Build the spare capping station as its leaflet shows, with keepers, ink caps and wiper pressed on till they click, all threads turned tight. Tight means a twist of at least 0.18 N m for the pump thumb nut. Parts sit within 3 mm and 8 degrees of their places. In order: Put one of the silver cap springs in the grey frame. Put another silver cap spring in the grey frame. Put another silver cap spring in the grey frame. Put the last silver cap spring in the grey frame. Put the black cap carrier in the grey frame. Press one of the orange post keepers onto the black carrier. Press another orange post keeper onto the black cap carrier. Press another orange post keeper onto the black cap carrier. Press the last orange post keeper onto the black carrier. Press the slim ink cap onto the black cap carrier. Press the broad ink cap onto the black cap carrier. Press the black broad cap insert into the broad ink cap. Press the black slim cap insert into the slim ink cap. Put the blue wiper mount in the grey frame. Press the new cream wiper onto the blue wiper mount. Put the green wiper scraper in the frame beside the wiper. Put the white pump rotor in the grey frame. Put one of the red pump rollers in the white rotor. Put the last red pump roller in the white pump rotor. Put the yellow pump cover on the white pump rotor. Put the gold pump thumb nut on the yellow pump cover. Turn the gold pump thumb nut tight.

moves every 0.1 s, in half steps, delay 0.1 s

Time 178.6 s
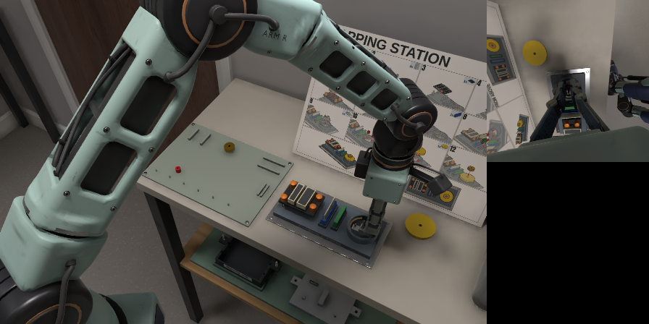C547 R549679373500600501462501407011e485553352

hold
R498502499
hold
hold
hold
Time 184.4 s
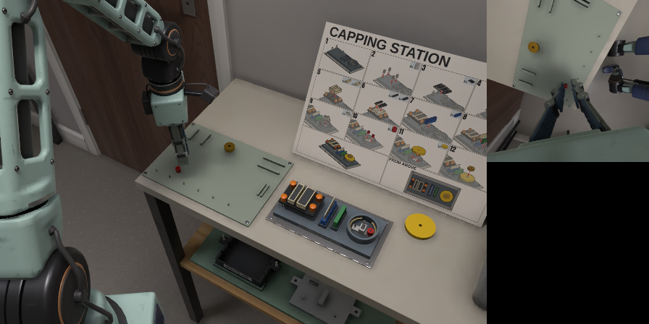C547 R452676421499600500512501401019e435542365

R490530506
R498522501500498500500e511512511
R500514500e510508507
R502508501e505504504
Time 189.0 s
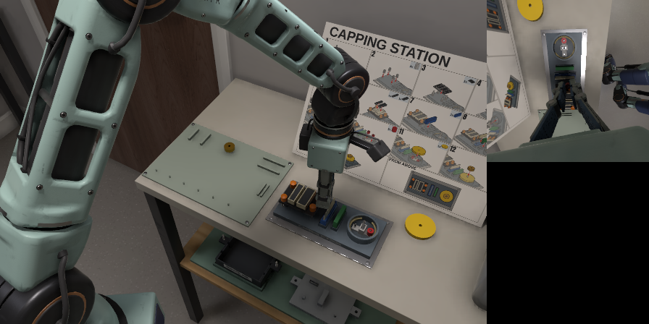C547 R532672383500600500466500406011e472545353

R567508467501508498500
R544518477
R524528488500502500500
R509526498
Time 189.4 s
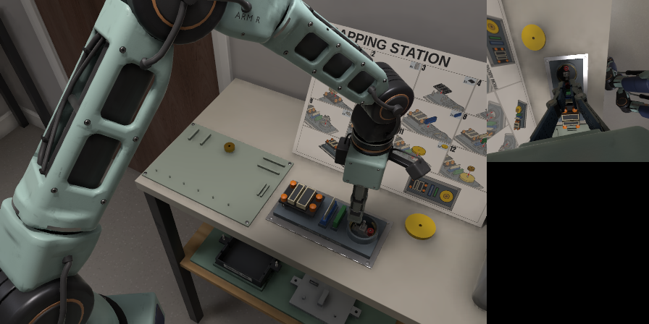C547 R543676377500600501463501407011e480550353

R501520498
R500512500
R500508500
hold
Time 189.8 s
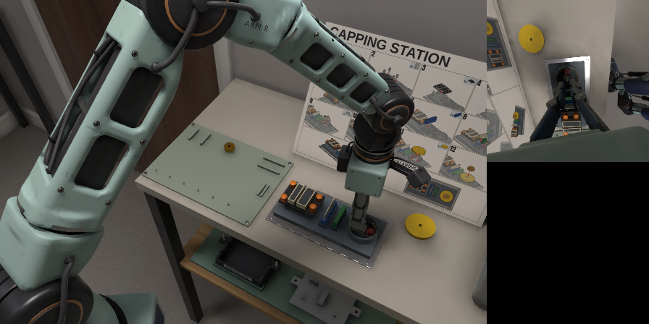C547 R543679377500600501463501407011e481551354

hold
hold
R500502500
hold
hold
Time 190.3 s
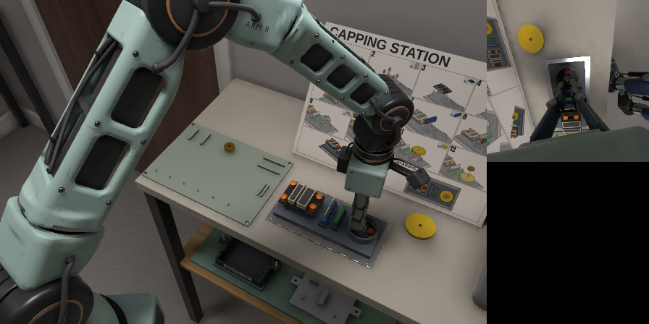C547 R543680377500600501463501407011e481551354

hold
R499502502
R499504502
R500504500
R500504500
R500506500
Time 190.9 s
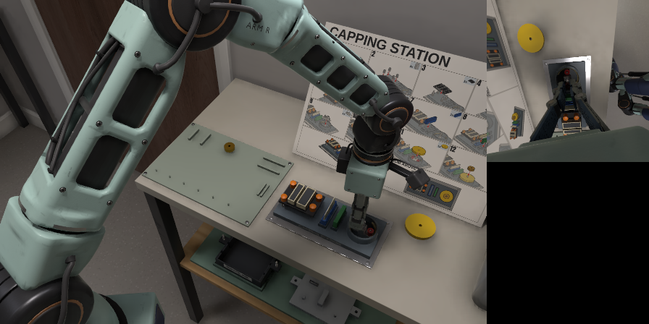C547 R543680377500600501463501407011e482552354

R500506500
R500504500
hold
hold
R500504500500502500510
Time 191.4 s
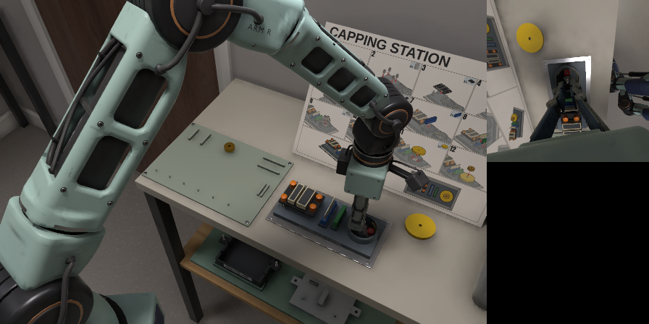C547 R543681377500600501463501407011e482552354

R500504500500502500504
hold
hold
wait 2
R500488500
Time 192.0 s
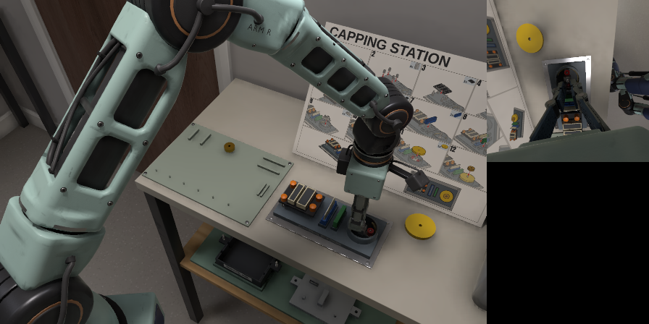C547 R543681377500600501462501408015e482552354

R500466500500498500500
R502438499501488498500
R509422498500478500500
R523414500500468500500
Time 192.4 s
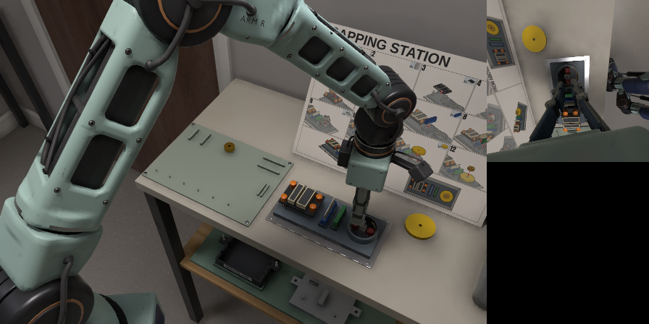C547 R543671377500600501468501405016e478546351

R543416502498458499540
R567436504498452501540
R588464506499448502540
R596502504499446502540
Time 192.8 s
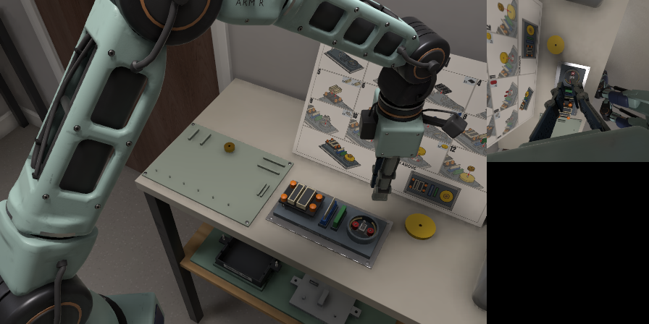C547 R554655378500600500500500400027e483548347

R595528503500446500533
R576562504500448500500
R553584502502450499500
R531590502502458499500
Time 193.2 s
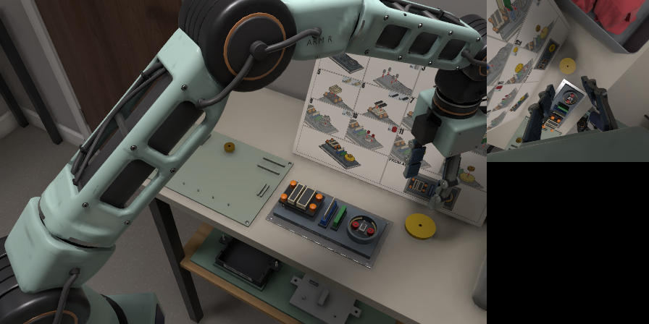C547 R572664379498600500539500408066e499564347

R516580500501466498500
R508568502501474498500
R502552501501484498500
R500536500
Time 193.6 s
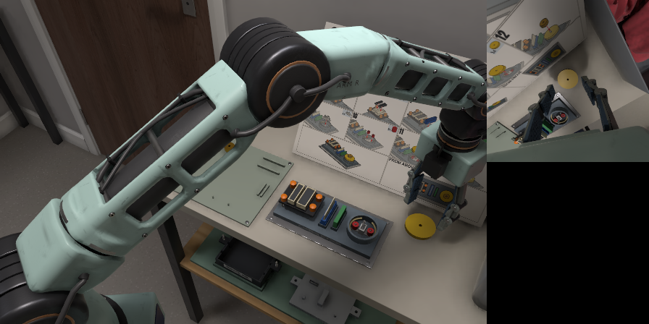C547 R576680379499600500560501420066e504573348

R500524500501498498500
R500516500
R500508500
R500504500
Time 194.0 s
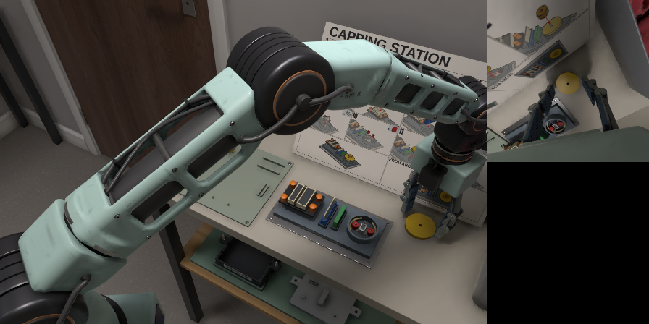C547 R576685379500600500562500421066e504574348

hold
hold
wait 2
R500510500
R500518500499500502500
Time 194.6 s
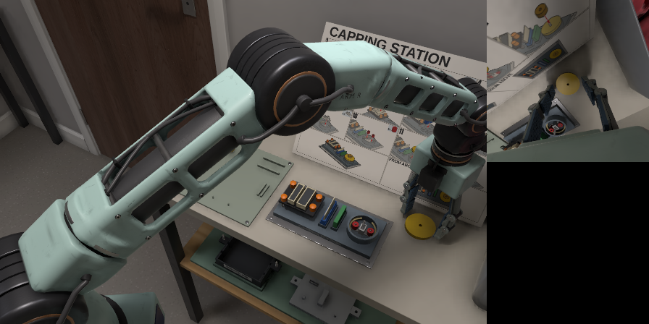C547 R576686379500600500561500421066e504575348

R500518500
R500512500
R500508500
R500508500
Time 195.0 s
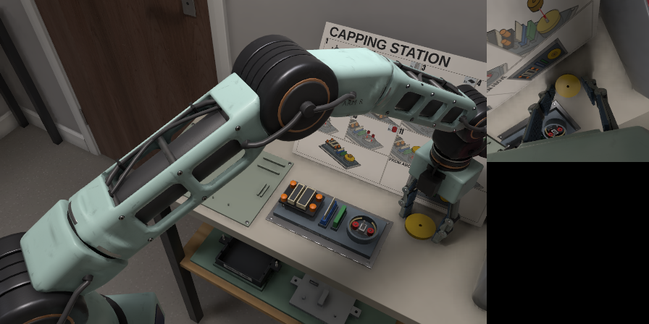C547 R576689379499600500561501421066e505577349

hold
hold
R500502500500500500481
hold
hold
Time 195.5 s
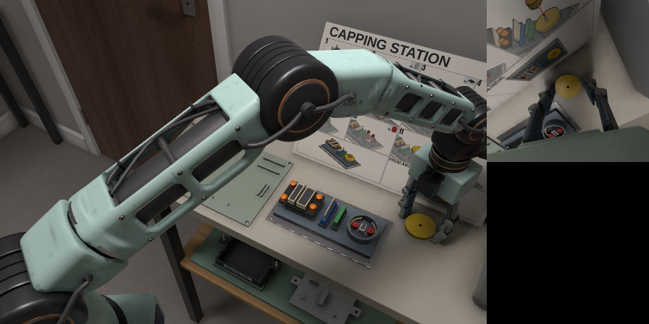C547 R576689379499600500561500421064e505577349

hold
hold
hold
R500504500502500501492
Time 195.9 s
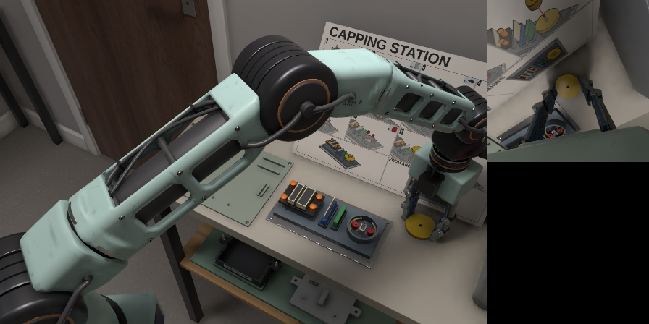C547 R576689379499600500561500421053e505577349

hold
hold
R499504502
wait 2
R499488502
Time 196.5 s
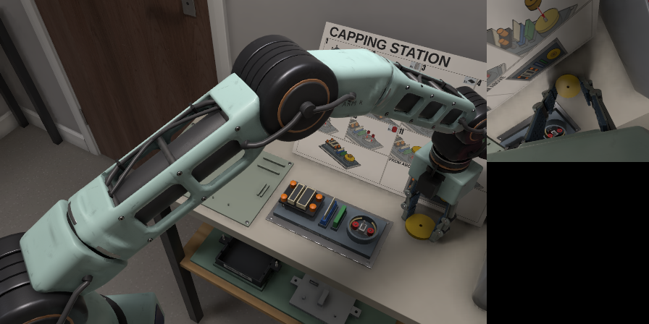C547 R576689379499600500561501421053e505577348

R499470502500502500500
R498442499500506500500
R494424498500508500500
R490410497500512500500
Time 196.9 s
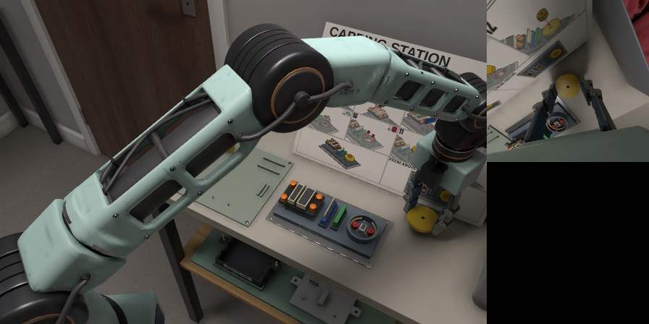C547 R575678379500600501558501419053e502570347

R482406497499514502500
R468412497499516502500
R454422495500518500500
R431444493500518500500
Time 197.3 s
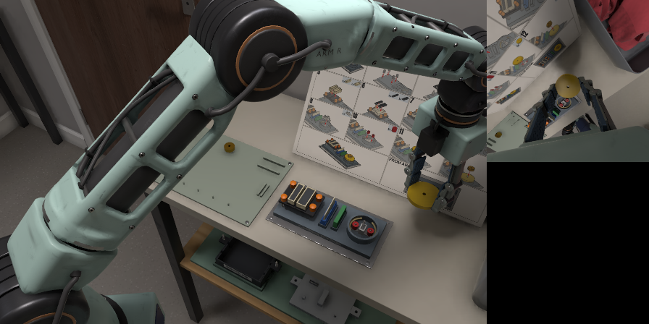C547 R568659378500600501548501412053e493556345

R415474491499516502500
R415512491498516501500
R424540491498516501500
R443558495499512502500e487490501
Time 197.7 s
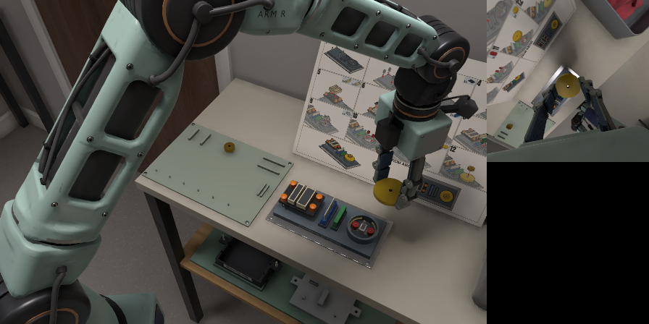C547 R550659376500600501536501407053e481545344

R468562497499510502500
R486556498499508502500
R494548500
R498530499
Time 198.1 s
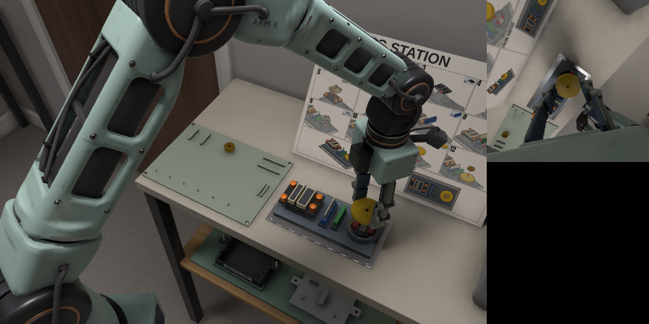C547 R546671376499600500531500405053e483547346

R501522498
R500512500
R500506500
R500502500
